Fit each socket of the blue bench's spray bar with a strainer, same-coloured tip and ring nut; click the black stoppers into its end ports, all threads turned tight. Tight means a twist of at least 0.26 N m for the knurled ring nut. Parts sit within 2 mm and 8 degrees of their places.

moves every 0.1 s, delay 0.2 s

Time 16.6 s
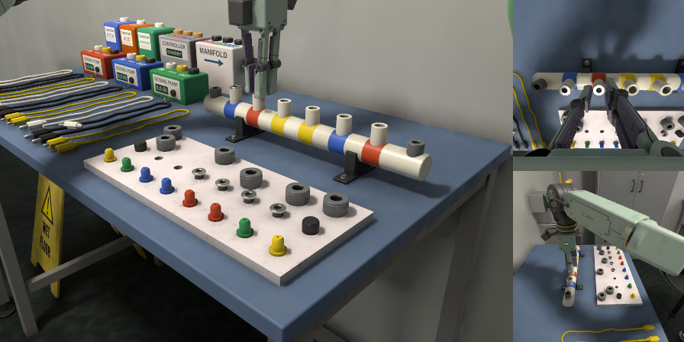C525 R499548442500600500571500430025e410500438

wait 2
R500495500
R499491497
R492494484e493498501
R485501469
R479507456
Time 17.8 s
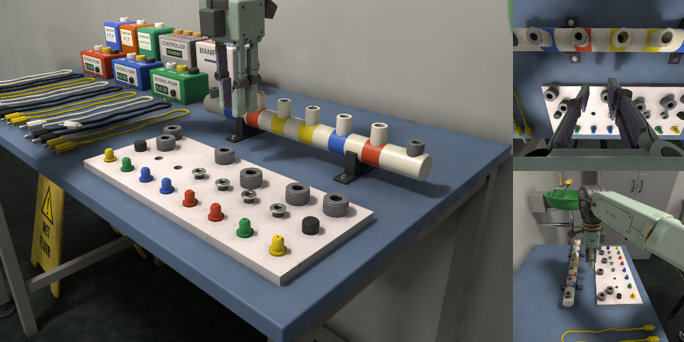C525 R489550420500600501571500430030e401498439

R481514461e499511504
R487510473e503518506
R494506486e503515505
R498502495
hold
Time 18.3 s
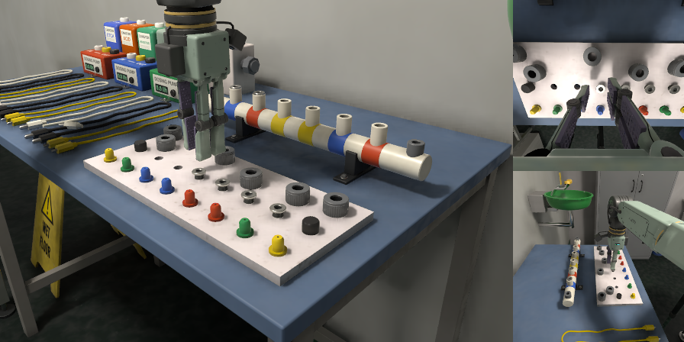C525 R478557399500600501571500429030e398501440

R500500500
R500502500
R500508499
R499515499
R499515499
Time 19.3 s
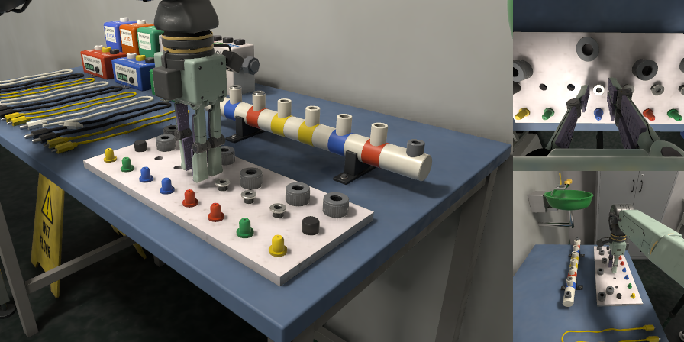C525 R477563398500600500571500430030e398505441

hold
hold
hold
hold
hold
hold
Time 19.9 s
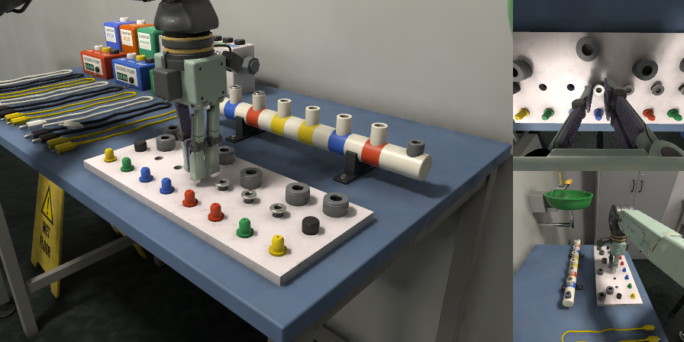C525 R477564398500600500571500429018e398505441

hold
R500491500
R502482502
R511477512
R522477523
R530477533
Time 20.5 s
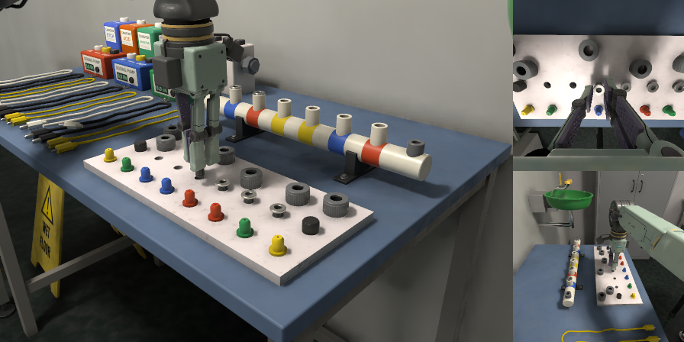C525 R479558400500600500571500430018e399502440

R534476537
R536476539
R537477539
R537480540
R535485539
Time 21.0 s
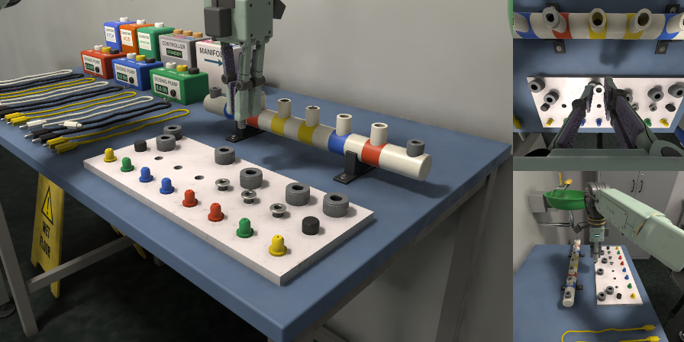C525 R494547416499600499571500430018e407500439

R529492532
R521499522
R511502512
hold
R500501501
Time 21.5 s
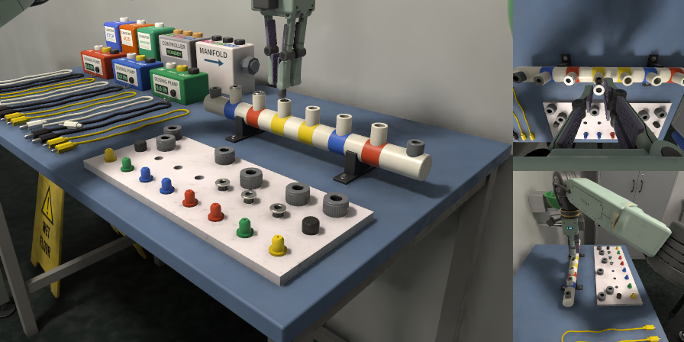C525 R509542431500600500571500430018e421499434

hold
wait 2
R500501500
R500502500
R500504500
R500505500
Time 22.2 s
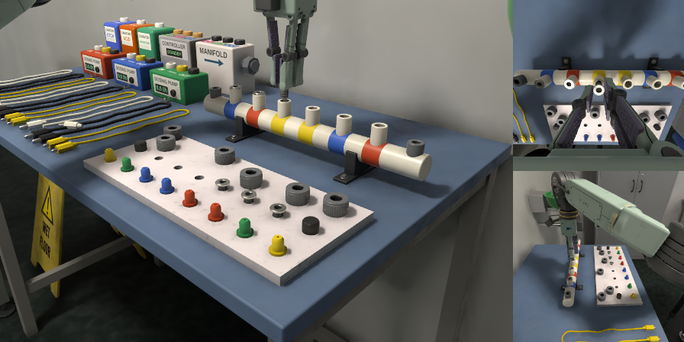C525 R509542431500600500571500429018e421500435

R500506500
R500506500
R500506500
R500506500
R500506500
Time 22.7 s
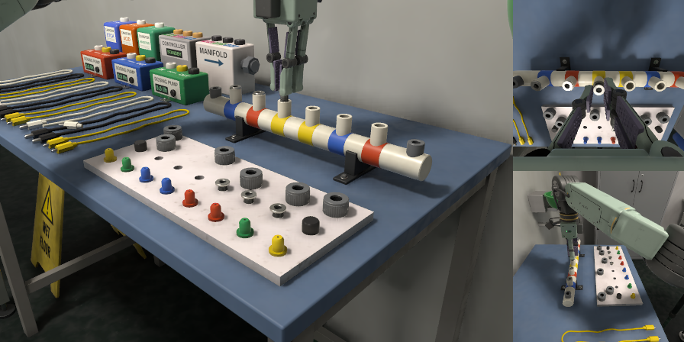C525 R509545431500600500571500429018e421501435

R500506500
R500506500
hold
hold
R500500499
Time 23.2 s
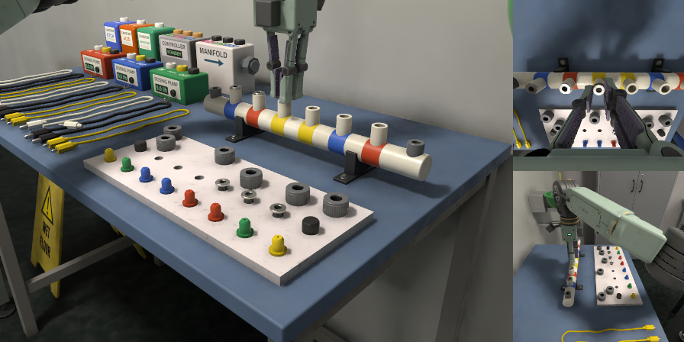C525 R509548431500600500571500429018e420502436

hold
R500500500500500500512
hold
R500500500
hold
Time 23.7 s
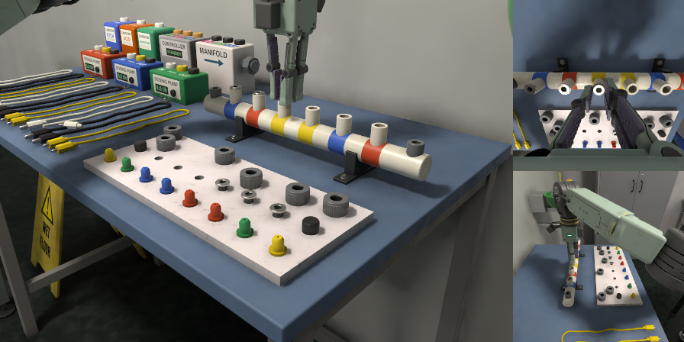C525 R509548431500600500571500429023e420502436

hold
hold
R500495500
R499491498
R492494485500502500500
R484501470500505500500e488501505
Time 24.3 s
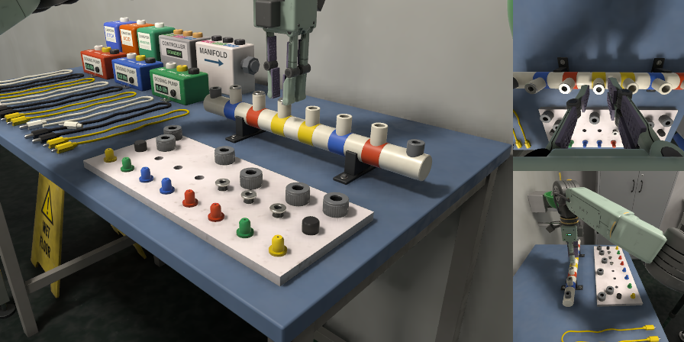C525 R509547431500600500571500430030e420502436

R478507458500509500500
R475511452500511500500
R474515449499512501500
R474516449499512501500
R474517452499512500500
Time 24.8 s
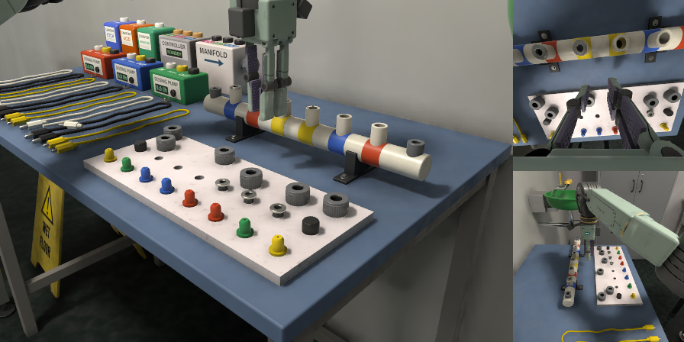C525 R500549413500600501561500421030e414502438

R475517453499512500500
R480514462499510501500
R488509475499507501500
R493505487499504500500
R497502495
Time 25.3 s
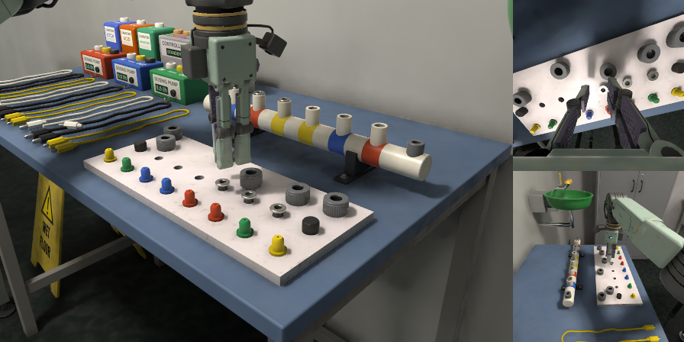C525 R488557391500600500545500411030e411503439

hold
hold
R500508500
R500516499
R500517499
R500511500
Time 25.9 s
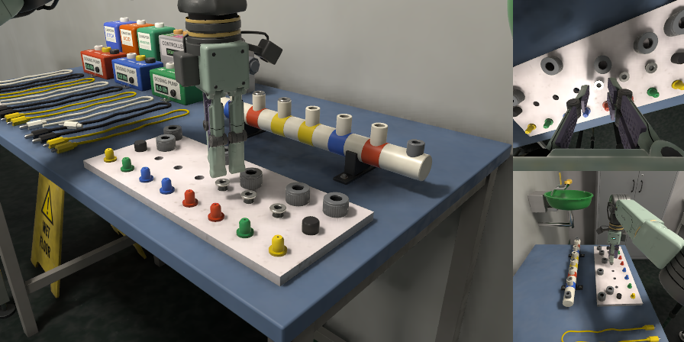C525 R486558389500600500543500410030e411504439

R500505500
hold
hold
R500500500500500500485
hold
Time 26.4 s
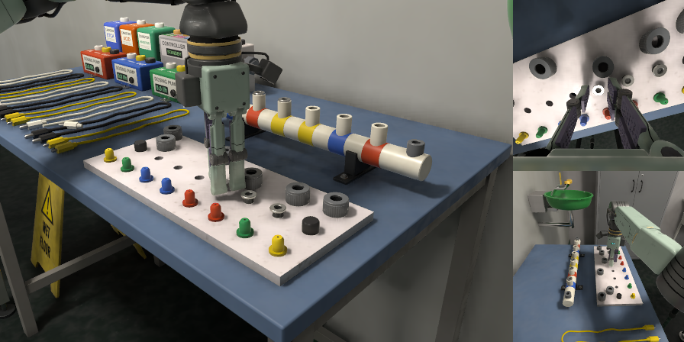C525 R486564389500600500543500410030e412506440

hold
hold
hold
hold
hold
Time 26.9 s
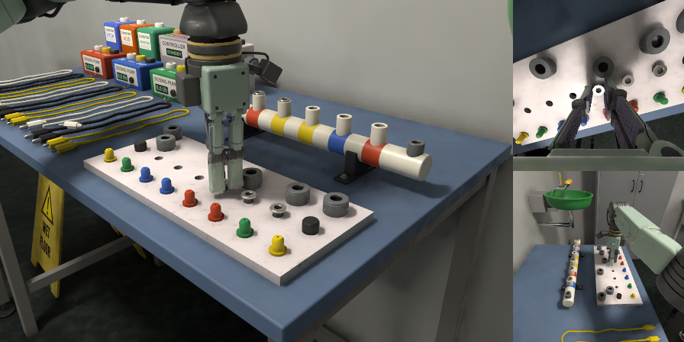C525 R486564389500600500543500410018e411506440

hold
R500491500
R502481502
R511474511500498500500e504492496
R521474521500495501500e508493496
R530475530500492501500e514492494
R536475535501489500500e518490492
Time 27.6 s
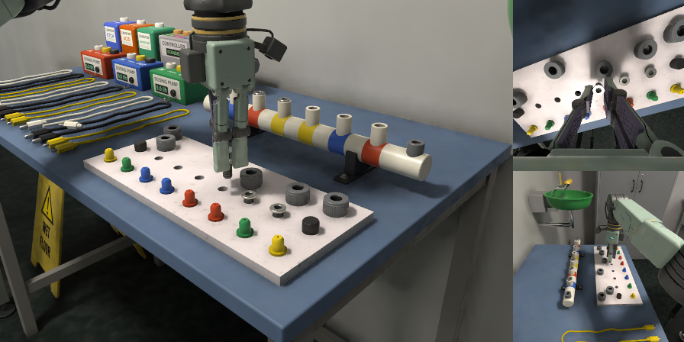C525 R491555393500600499546500411018e413503438

R538478537501488499500
R539480539501488499500
R539484539501488499500
R538487538501488500500
R531494531501490500500
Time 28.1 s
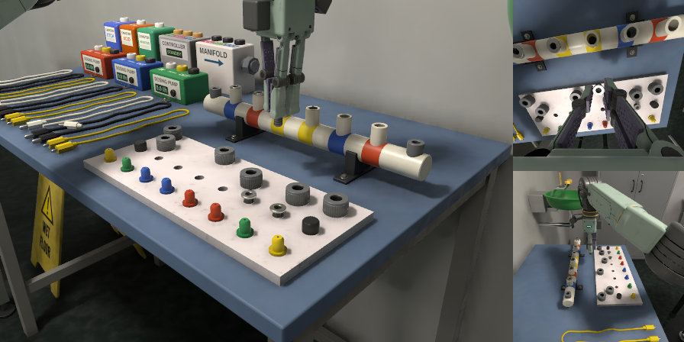C525 R508544410499600499561500421018e421500435

R522499522501492499500
R511502511
hold
R501501500501500500500
R500500500
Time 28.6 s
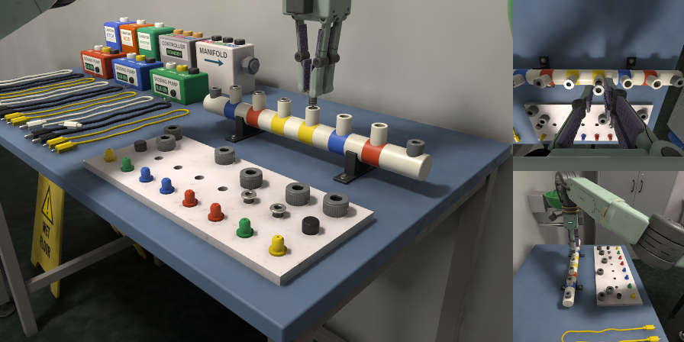C525 R520542421500600500571500430018e432500430

hold
R500501500
R500503500
R500505500
R500506500
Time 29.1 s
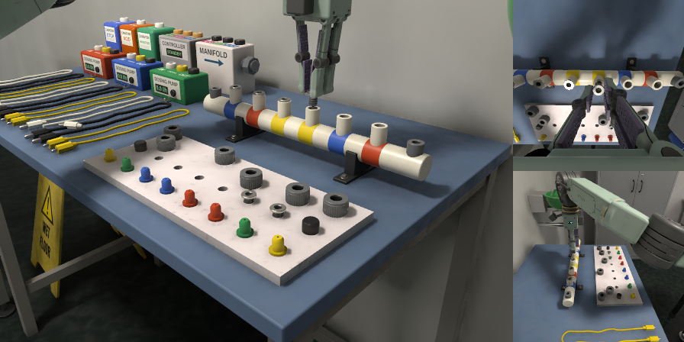C525 R520543421500600500571500430018e432500430

R500506500
R500506500
R500506500
R500506500
R500506500
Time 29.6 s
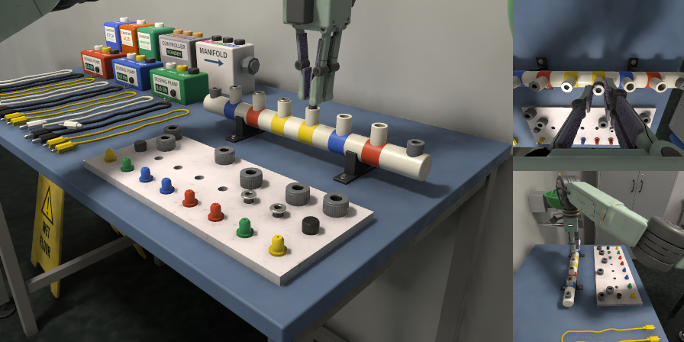C525 R520546421500600500571500430018e431501430

R500506500
R500505500
hold
hold
R500501500500500500512
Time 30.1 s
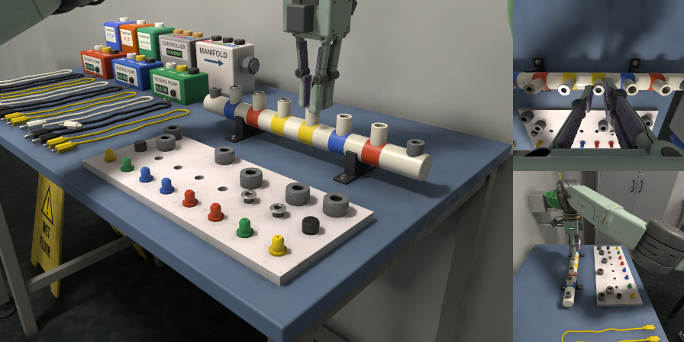C525 R520548421500600500571500430018e431502431

hold
hold
hold
hold
hold
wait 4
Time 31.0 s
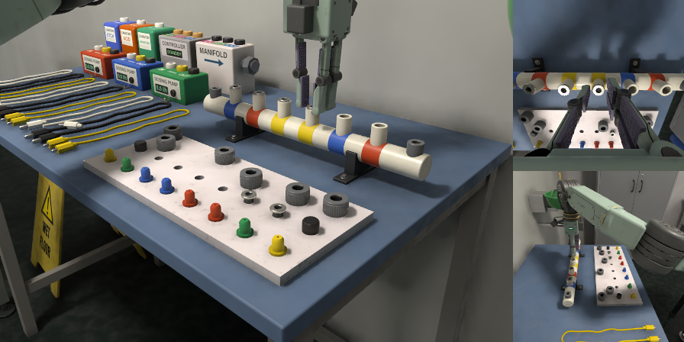C525 R520548421500600500571500430031e431502431

R500495500
R498491498
R491493485
R483500471
R477507459
R474511454
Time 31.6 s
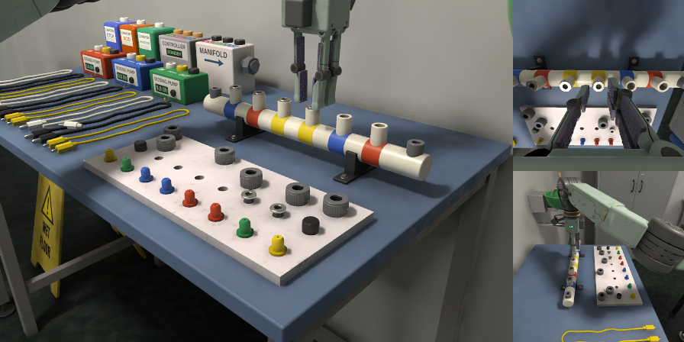C525 R518546419500600500571500430030e430501431

R472515450
R471516450e490503505
R472516452
R475516456
R480513465
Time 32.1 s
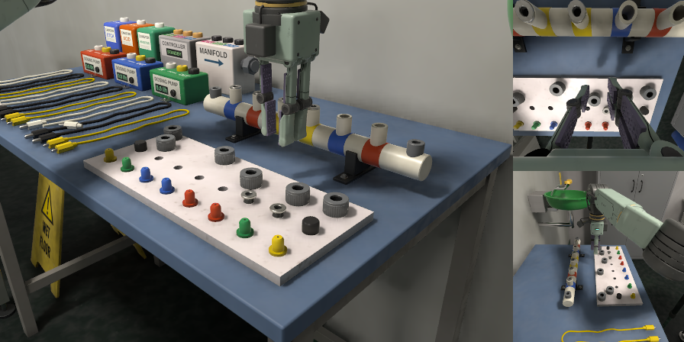C525 R505552396500600501571500430030e423500434

R486509475
R493505487
hold
hold
hold
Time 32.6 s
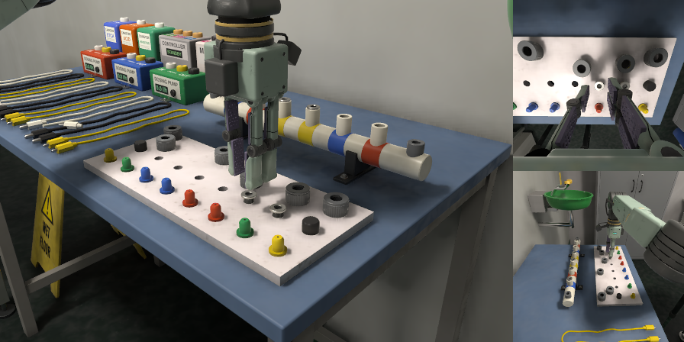C525 R495558380500600501571500430030e423500434

R500508500
R500515500
R500516499
R500511500
R500505500
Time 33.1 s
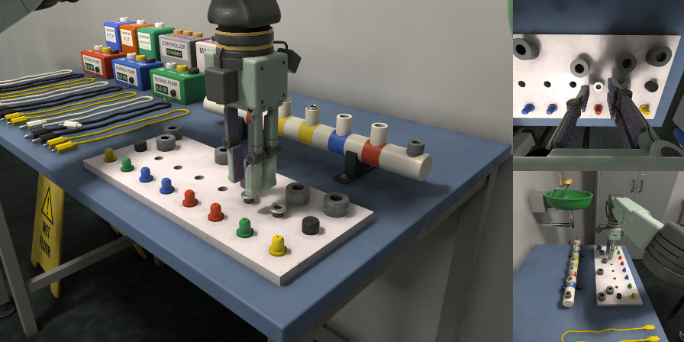C525 R495562380500600500571500430030e423502434

hold
R500501500
R500500500500500500485
hold
hold
hold
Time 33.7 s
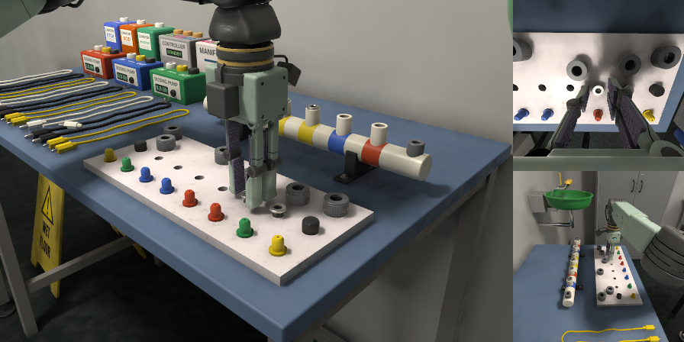C525 R495564380500600500571500430029e423502435

hold
hold
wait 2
R500491500
R502482502
R512477511
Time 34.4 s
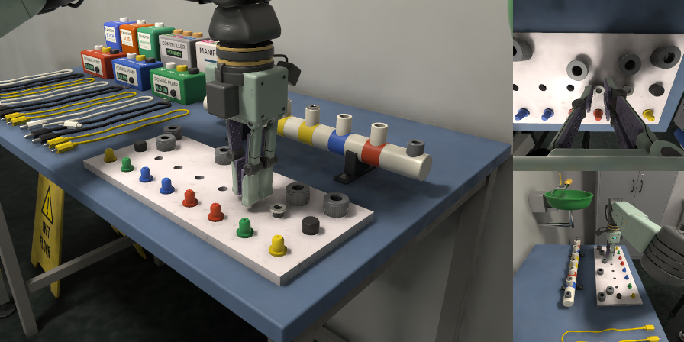C525 R495564380500600500571500430018e423502435

R524478522
R533477530
R537475534
R539475536
R540477537
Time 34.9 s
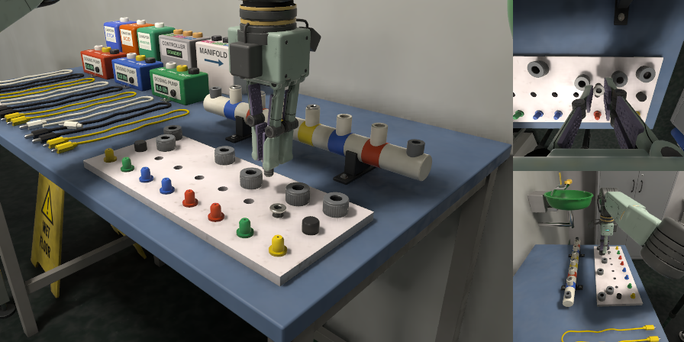C525 R506552389500600500571500430018e428499431

R541480537
R538485534
R532492529
R523500521
R512503511
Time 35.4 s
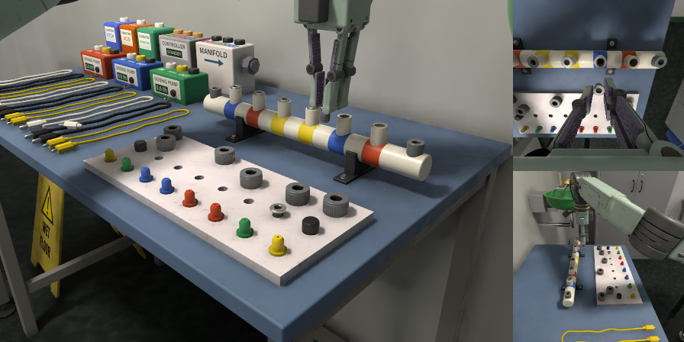C525 R526541407499600499571500430018e440498424

hold
R500500500
hold
hold
R500501500
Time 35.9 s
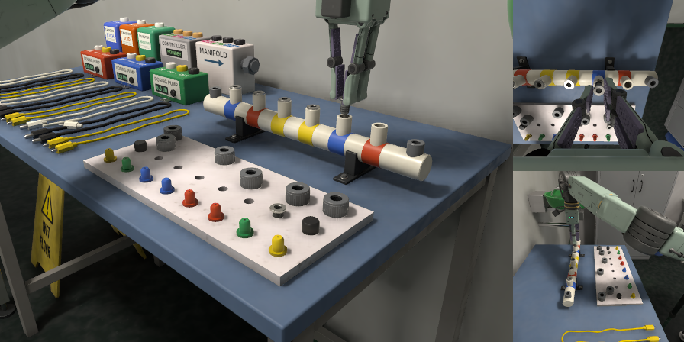C525 R530542411500600500571500430018e442499423

R500502500
R500504500
R500506500
R500506500
R500506500
R500506500
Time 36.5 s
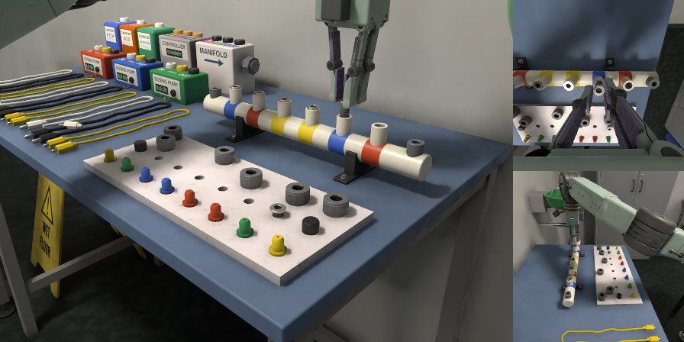C525 R530543411500600500571500430018e442500423

R500507500
R500506500
R500506500
R500505500
hold
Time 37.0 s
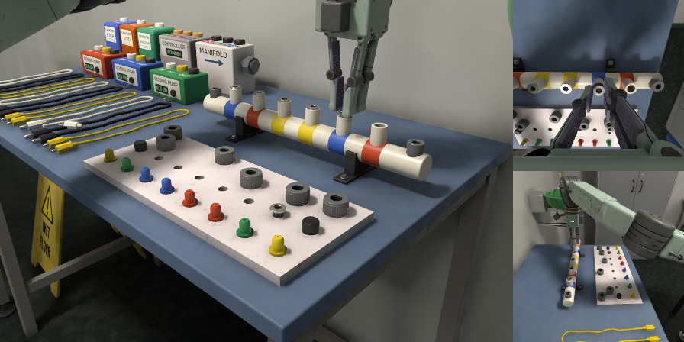C525 R530547411500600500571500430018e442501424

hold
hold
R500500500499500500512
hold
R500500500500500500500
hold
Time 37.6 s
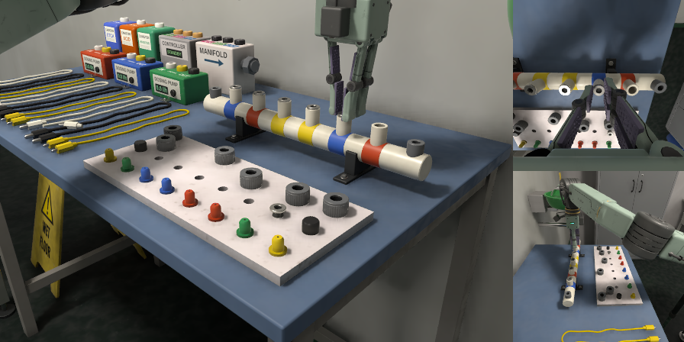C525 R530548411500600500571500430018e442502424

hold
hold
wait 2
R500495500
R498491498
R491493486
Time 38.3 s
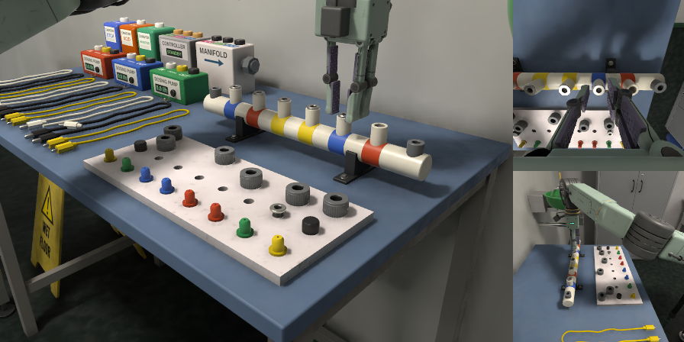C525 R530548411500600500571500430030e442502424

R482500472
R475508461e485501510
R471512454
R471515453
R470516453
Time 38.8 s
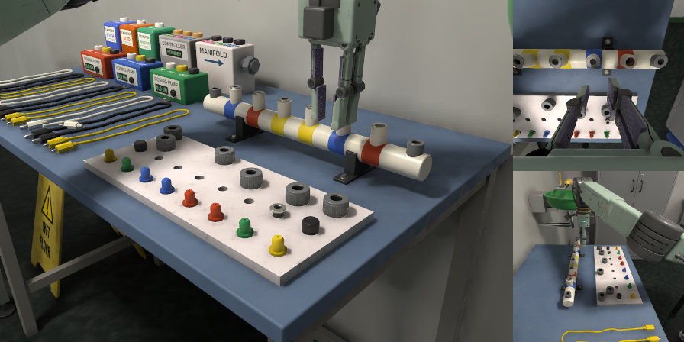C525 R521548397500600500571500430030e436500427

R471517455
R473517457
R478514464
R485509476
R493505488
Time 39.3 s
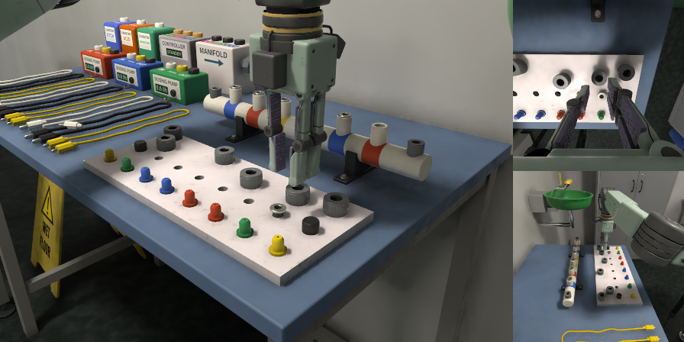C525 R506556375500600501571500430030e434499428

hold
hold
R500500500
R500501500
R500508500
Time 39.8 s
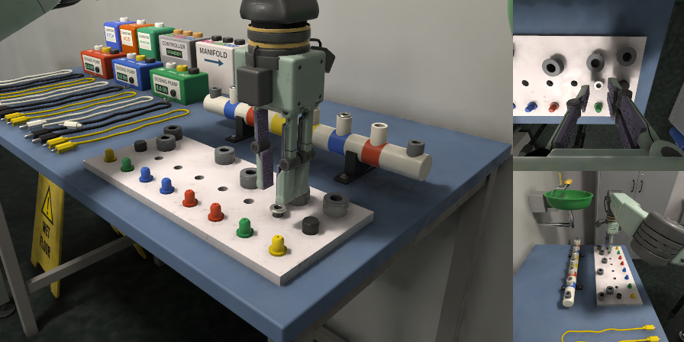C525 R504558372500600500571500430030e434499428

R500515500
R500516499
R500510499
R500505500
hold
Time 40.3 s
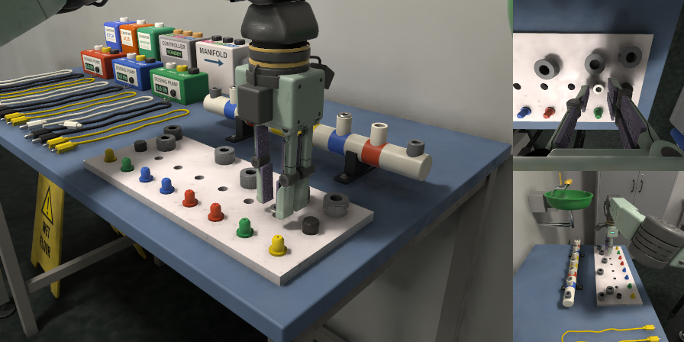C525 R504563371500600500571500430030e435502429

hold
R500500500500500500485
hold
hold
hold
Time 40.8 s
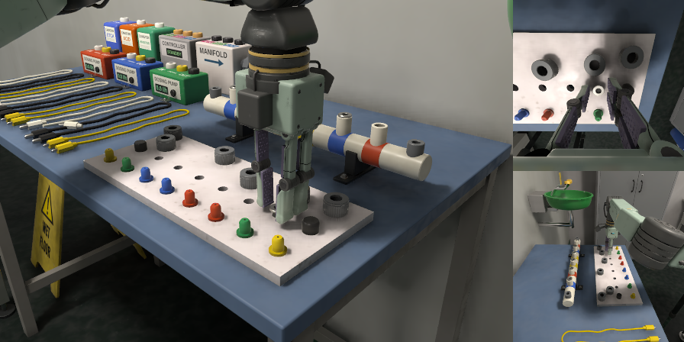C525 R504564371500600500571500430024e435502429

hold
hold
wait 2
R500491500
R501481501
R507473506
